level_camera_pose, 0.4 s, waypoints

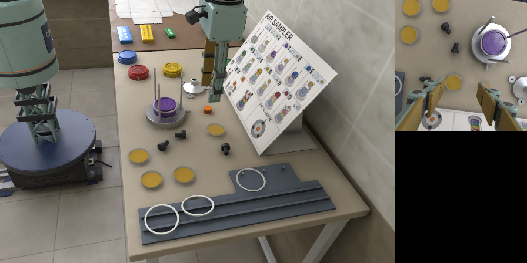R 68 472 726, -2 100 1, -24 -2 97, 68. Base. Camera 632, 4 66 75, 100 -7 0
R517618432498600501476498597068 B500500500

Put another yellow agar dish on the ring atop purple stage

R525643428500600500476500597068
